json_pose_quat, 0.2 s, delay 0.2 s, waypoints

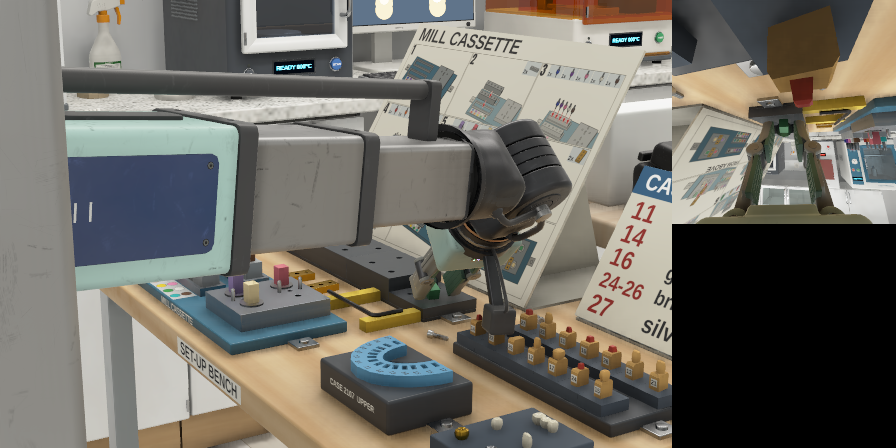R 372 -668 38, 74 -16 -66, 21 98 0, 25. Camera -529 -24 390, 84 -49 -25, -50 -86 -1
{"arm": {"position": [0.372, -0.668, 0.038], "rotation": [0.412, 0.097, 0.905, -0.045], "gripper": 0.025}}

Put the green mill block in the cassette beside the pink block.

{"arm": {"position": [0.376, -0.668, 0.034], "rotation": [0.419, 0.095, 0.902, -0.045], "gripper": 0.000}}
